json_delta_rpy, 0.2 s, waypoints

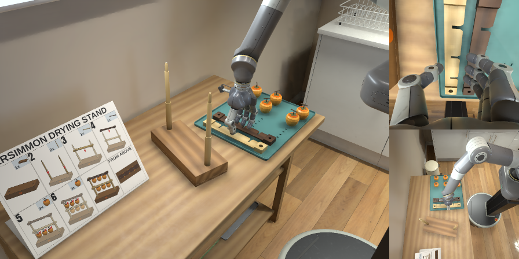R 568 145 866, 0 -1 -100, 14 -99 1, 50, tips 0 -38 176, 30 35 178, 0 35 178, -30 35 178. Camera -125 995 1622, 61 -54 -58, -66 -75 1

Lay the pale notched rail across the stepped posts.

{"arm": {"position": {"x": -0.8, "y": 0.7, "z": -10.3}, "thumb": {"thumb_x": 0.0, "thumb_y": -0.1, "thumb_z": -0.1}, "index": {"index_x": 0.0, "index_y": 0.1, "index_z": -0.1}, "middle": {"middle_x": 0.0, "middle_y": 0.1, "middle_z": -0.1}, "ring": {"ring_x": 0.0, "ring_y": 0.1, "ring_z": -0.1}}}
